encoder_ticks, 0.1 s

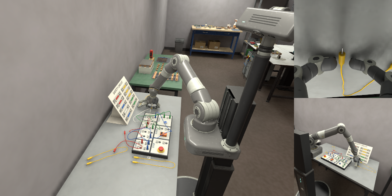R joints 64 57 14 93 -68 24 -5, 428 -562 866, 8 -35 -93, 99 -3 10, 21, tips 0 -23 157, 30 125 157, 0 22 160, -30 123 158. Torso joints 875. Base. Camera 303 886 1844, 10 -85 -51, -99 -13 2
2773,2702,2204,3102,1278,2319,1995,21,0,-23,157,30,125,157,0,22,160,-30,123,158,875,0,0,2048

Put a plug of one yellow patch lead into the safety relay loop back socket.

2772,2704,2204,3101,1277,2317,1997,13,0,-19,158,30,125,156,0,17,160,-30,126,157,875,0,0,2048
